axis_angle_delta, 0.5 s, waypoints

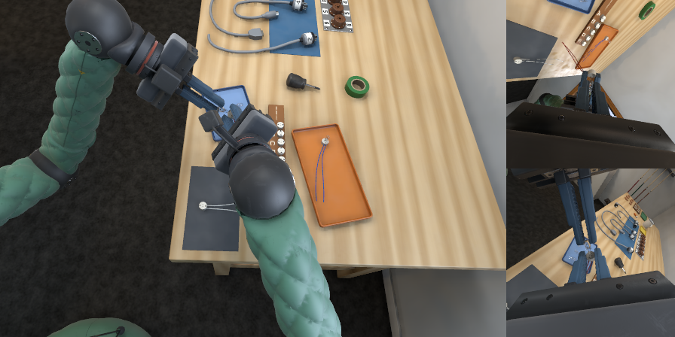R 761 171 168, 40 78 -47, 74 3 68, 16. L 742 197 191, 47 -68 -56, 74 -3 67, 7. Camera 546 -77 643, 33 27 -90, 75 -65 9

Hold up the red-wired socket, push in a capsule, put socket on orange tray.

right position: 0.0 0.0 0.0; gripper: 0.0
left position: 0.0 0.0 0.0; gripper: 0.0
